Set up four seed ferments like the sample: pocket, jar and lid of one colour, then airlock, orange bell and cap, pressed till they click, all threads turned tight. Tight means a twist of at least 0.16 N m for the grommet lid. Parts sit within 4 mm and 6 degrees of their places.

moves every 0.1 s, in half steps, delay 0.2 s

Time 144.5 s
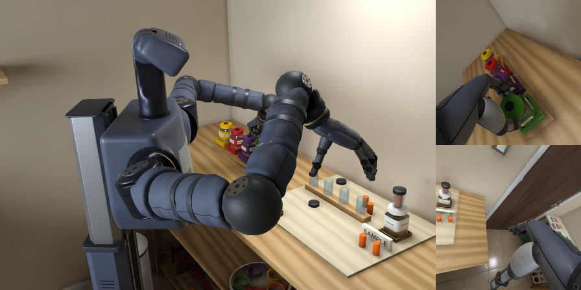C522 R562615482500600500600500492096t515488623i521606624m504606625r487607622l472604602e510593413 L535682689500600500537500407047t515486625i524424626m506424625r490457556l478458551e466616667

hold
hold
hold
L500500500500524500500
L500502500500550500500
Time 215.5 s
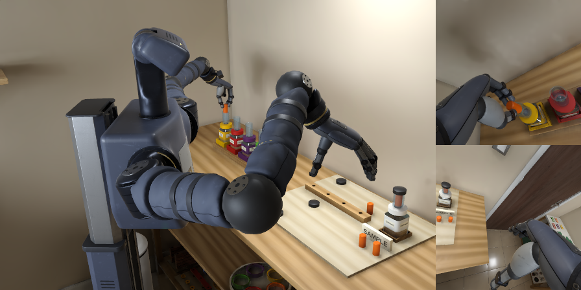C522 R562615483500600500600500492096t515488623i521606624m504606625r487607622l472604602e509593413 L499661752500600500422500437013t515468624i523440625m506440625r490458559l479459553e450615665

L500512498
L500512500
L500510500
L500506500
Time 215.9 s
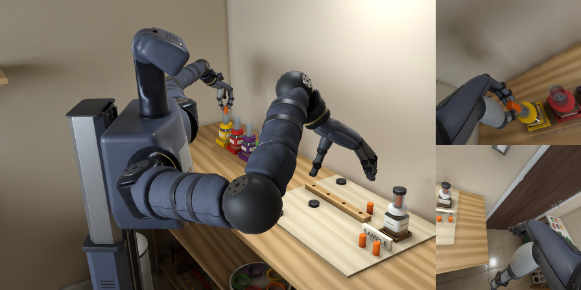C522 R562615483500600500600500492096t515488623i521606624m504606625r487607622l472604602e509593413 L499664752500600500422500437013t515468624i523440625m506440625r490458559l479459553e449616665

hold
hold
hold
Lt500497500i500502500m500501500
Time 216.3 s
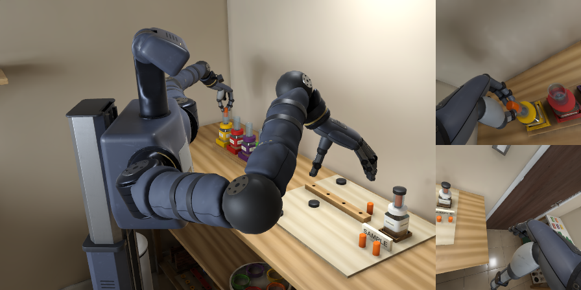C522 R562615483500600500600500492096t515488623i521606624m504606625r487607622l472604602e509593413 L499665752500600500422500437013t515468624i523440625m506440625r490458559l479459553e449616665

L500500500500502500500t500499500i500501500m500501500
Lt500501500i500499500m500499500
Lt500503500i500497500m500497500
L500496500t500504500i500496500m500496500
L500488500500498500500t500507500i500492500m500491500r500500502l500501501
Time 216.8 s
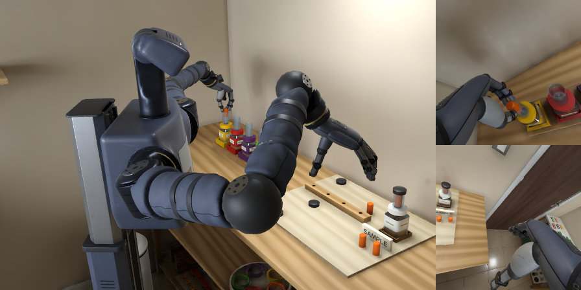C522 R562615483500600500600500492096t515488623i521606624m504606625r487607622l472604602e509593413 L499665752500600500421500438015t515469625i524439625m506440625r490458559l479459553e450616665

L500470498500496500500r500502503l500500503
L503454492500494502500i500495500r500502503l500501503
L521444470500490502500m500498500r500502503l500500503
L541446444500486500500r500500502
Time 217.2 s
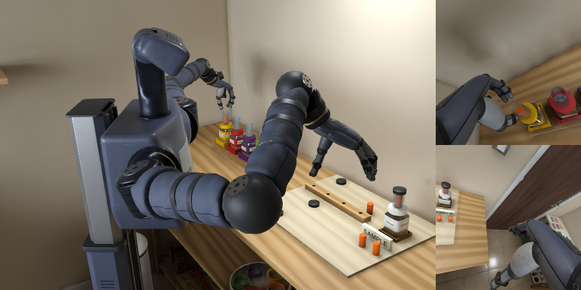C522 R562615483500600500600500492096t515488623i521606624m504606625r487607622l472604602e509593413 L499659751500600500423500436031t515476624i524430625m506430625r490460561l478460555e449614665

L558468421500484500500r500500502l500500502
L567492408498482500500r500500502
L573510402498482498500
L573516402498482498500r500499502l501501502e489480493
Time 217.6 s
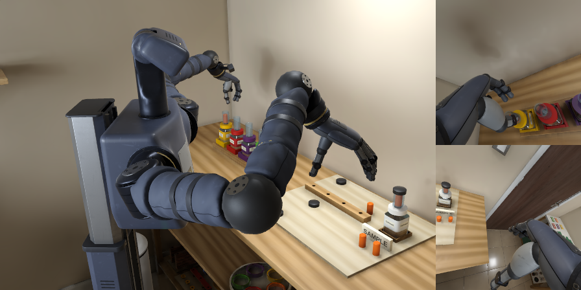C522 R562615483500600500600500492096t515488623i521606624m504606625r487607622l472604602e509593413 L510652736499600500431500427032t515477624i524430625m506430625r491461564l478460558e438607662

L573518400498482500500e502486498
L571514402500482500500
L573514402500482500500
L573516402498482500500
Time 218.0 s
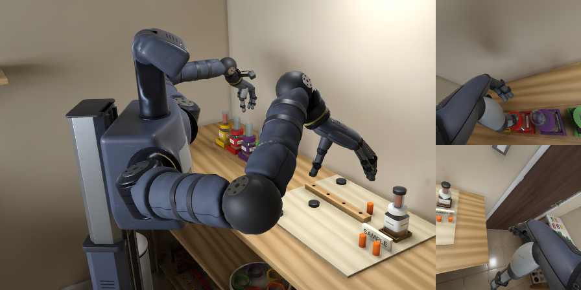C522 R562615483500600500600500492096t515488623i521606624m504606625r487607622l472604602e509593413 L526655715499600501441500419032t515477624i524430625m506430625r491460566l479461560e438603661

L573516402498482498500
L571516404498482498500
L571516404498480500500
L571516402498480500500
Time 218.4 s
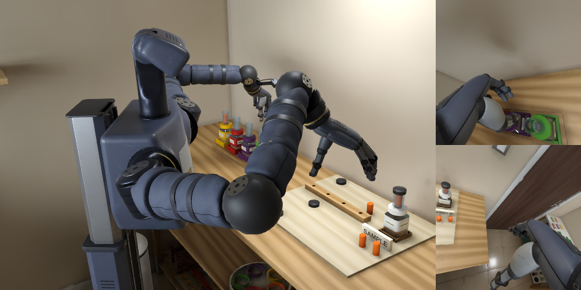C522 R562615483500600500600500492096t515488623i521606624m504606625r487607622l472604602e509593413 L541659693500600500453500412032t515477624i524430625m506430625r491460566l479461560e449604664

L571516402500482500500
L571516404500482500500
L571516404500482500500
L571516402500482502500
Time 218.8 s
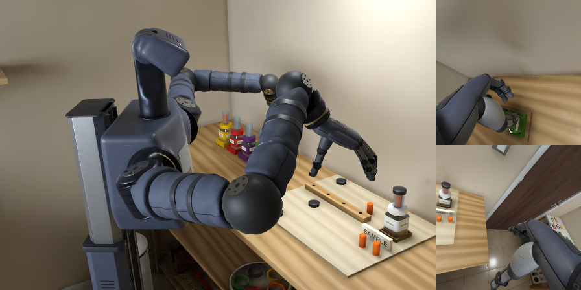C522 R562615483500600500600500492096t515488623i521606624m504606625r487607622l472604602e509593413 L557662672500600500466500406032t515477624i524430625m506430625r491460566l479461560e469611667

L571514402500482502500
L571514402498482500500e618542465
L571516404500482500500e615534454
L571514404500482500500
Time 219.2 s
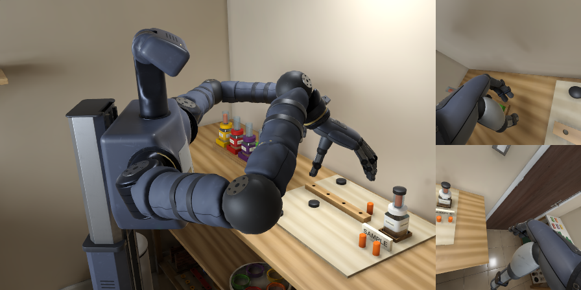C522 R562615483500600500600500492096t515488623i521606624m504606625r487607622l472604602e509593413 L572665651500600500479500402032t515477624i524430625m506430625r491460566l479461560e494622662

L571516402500482500500
L571516402500482500500e603518425
L569516402500484500500e596500420
L569514402500484500500e590484414
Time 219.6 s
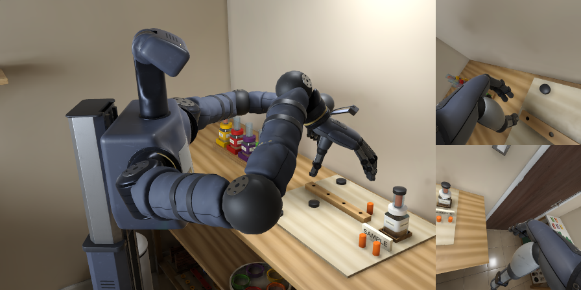C522 R562615483500600500600500492096t515488623i521606624m504606625r487607622l472604602e509593413 L588669630500600500493500400032t515477624i524430625m506430625r491460566l479461560e518628647

L569516402500482500500e583488403
L571518404500482498500e580480393
L569530406500482498500e571478384
L564542414500482498500e558498377
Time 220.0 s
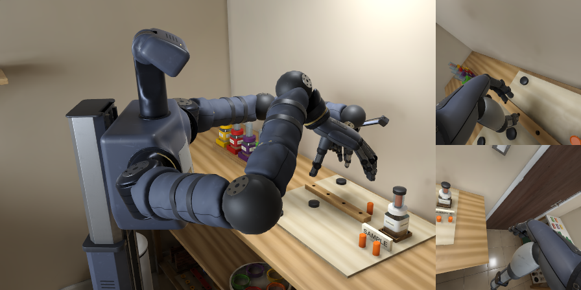C522 R562615483500600500600500492096t515488623i521606624m504606625r487607622l472604602e509593413 L603673609499600500506500400032t515477624i524430625m506430625r491460566l479461560e537624626

L551562428500484500500e541524379
L537578447500484500500e526536388
L521574472500488498500e513536421
L509560491500494498500e502528456
